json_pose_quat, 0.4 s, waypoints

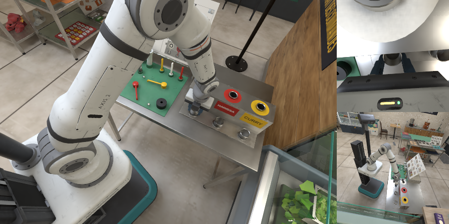R 540 -91 42, 8 2 -100, 33 -94 0, 41. Base. Camera 124 -260 687, 41 32 -85, 72 -69 9
{"arm": {"position": [0.540, -0.091, 0.042], "rotation": [0.005, -0.985, -0.167, -0.043], "gripper": 0.041}, "base": [0.000, 0.000, 0.000]}

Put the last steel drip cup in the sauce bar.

{"arm": {"position": [0.540, -0.091, 0.034], "rotation": [0.005, -0.985, -0.167, -0.044], "gripper": 0.031}}
